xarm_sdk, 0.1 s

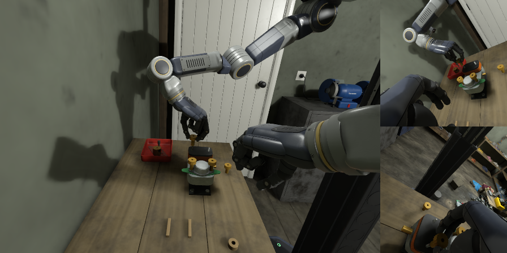R 485 -45 154, 0 0 -100, -98 19 0, 17, tips 14 31 124, 23 63 125, 6 64 125, -10 43 56, -22 42 51. L 396 246 227, 15 -27 -95, -47 82 -31, 32, tips 15 -23 124, 24 -70 126, 7 -70 125, -10 -40 66, -21 -39 60. Base. Camera 534 518 430, -6 -92 -39, -100 4 6
right.set_servo_cartesian([485.3, -45.5, 154.5, -179.9, -0.1, -100.9])
right.set_gripper_position(154)
right.move_thumb(14.4, 30.9, 123.7)
right.move_index(23.3, 63.0, 124.9)
right.move_middle(6.1, 63.6, 124.7)
right.move_ring(-9.9, 43.1, 55.7)
right.move_little(-21.8, 42.0, 50.6)
left.set_servo_cartesian([396.4, 245.6, 226.5, -162.0, 0.0, -150.1])
left.set_gripper_position(280)
left.move_thumb(15.4, -23.4, 124.2)
left.move_index(23.9, -69.8, 125.5)
left.move_middle(6.5, -70.2, 125.2)
left.move_ring(-9.9, -40.4, 66.0)
left.move_little(-21.4, -38.8, 59.6)
base.move(0.0, 0.0, 0.0)

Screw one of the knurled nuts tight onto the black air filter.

right.set_servo_cartesian([485.6, -46.4, 146.5, -179.9, -0.1, -101.0])
right.set_gripper_position(23)
right.move_thumb(16.1, 46.1, 118.5)
right.move_index(22.0, 54.4, 122.2)
right.move_middle(5.9, 55.8, 121.7)
right.move_ring(-10.2, 42.5, 56.0)
right.move_little(-21.1, 41.1, 51.2)
left.set_servo_cartesian([396.6, 245.2, 226.5, -162.1, 0.0, -150.1])
left.set_gripper_position(283)
left.move_thumb(15.5, -23.1, 124.1)
left.move_index(24.3, -69.9, 125.4)
left.move_middle(6.6, -70.5, 125.1)
left.move_ring(-9.9, -40.6, 65.3)
left.move_little(-20.7, -38.9, 59.1)
base.move(0.0, -0.2, 0.0)
